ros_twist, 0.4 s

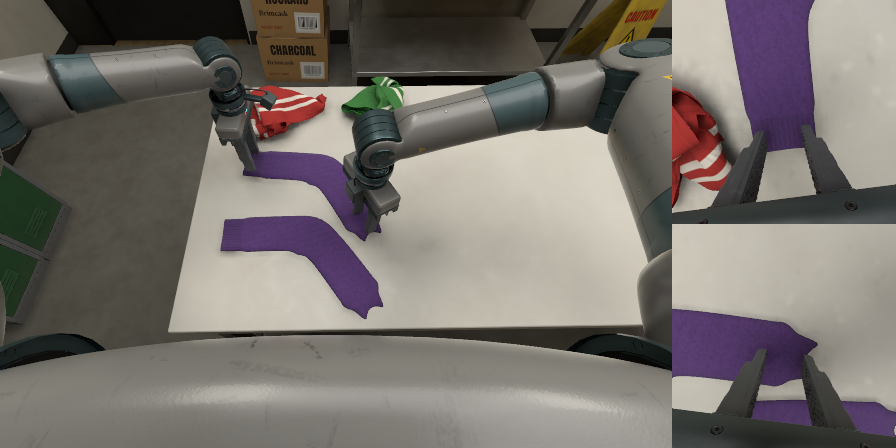R 453 -63 827, 0 0 -100, -88 -48 0, 43. L 626 212 826, 0 0 -100, -100 5 0, 43. Base. Head 0 63. Camera 120 1 1458, 45 0 -89, 0 -100 0

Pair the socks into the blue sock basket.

right_twist: {linear: {x: -0.001, y: 0.002, z: -0.001}, angular: {x: 0.00, y: 0.00, z: 0.00}}
right_gripper: {position: 0.043}
left_twist: {linear: {x: -0.001, y: 0.000, z: -0.001}, angular: {x: 0.00, y: 0.00, z: 0.00}}
left_gripper: {position: 0.043}
cmd_vel: {linear: {x: 0.000, y: 0.000}, angular: {z: 0.000}}
head: {pan: 0.00, tilt: 0.00}
